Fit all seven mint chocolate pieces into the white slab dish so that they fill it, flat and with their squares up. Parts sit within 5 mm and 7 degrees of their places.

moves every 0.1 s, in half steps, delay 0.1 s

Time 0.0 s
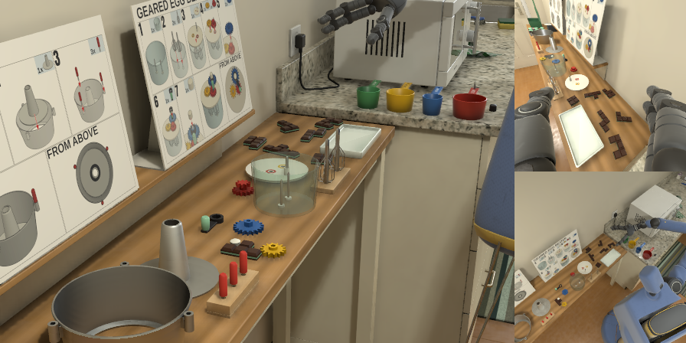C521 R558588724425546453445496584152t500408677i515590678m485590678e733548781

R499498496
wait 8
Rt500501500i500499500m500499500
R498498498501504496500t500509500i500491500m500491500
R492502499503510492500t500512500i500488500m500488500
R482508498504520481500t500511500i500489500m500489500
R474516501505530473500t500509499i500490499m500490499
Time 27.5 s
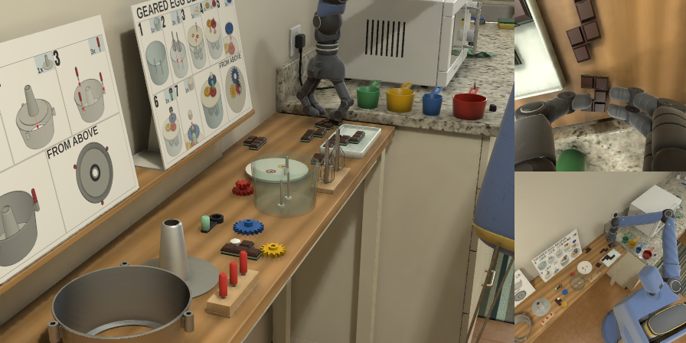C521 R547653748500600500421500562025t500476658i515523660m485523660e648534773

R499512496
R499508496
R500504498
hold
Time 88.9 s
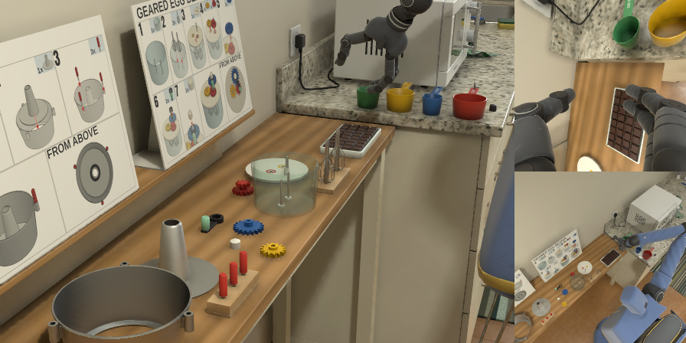C521 R566616729457579545579556477085t500445676i515553678m485553678e688531750

hold
hold
hold
hold
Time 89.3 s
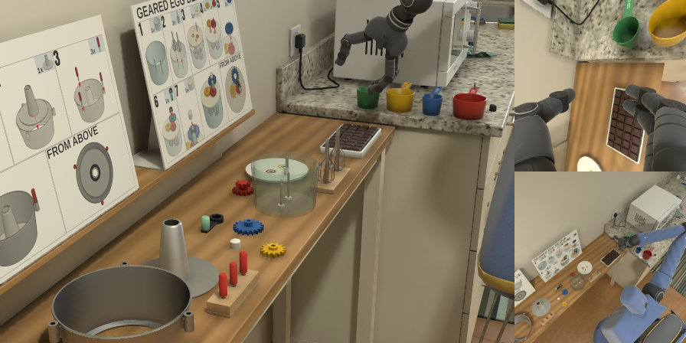C521 R566616729457579545579556477085t500445676i515553678m485553678e688531750

hold
hold
hold
hold
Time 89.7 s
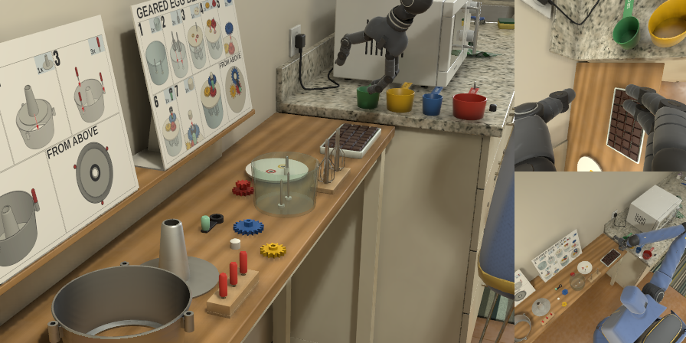C521 R566616729457579545579556477085t500445676i515553678m485553678e688531750

done
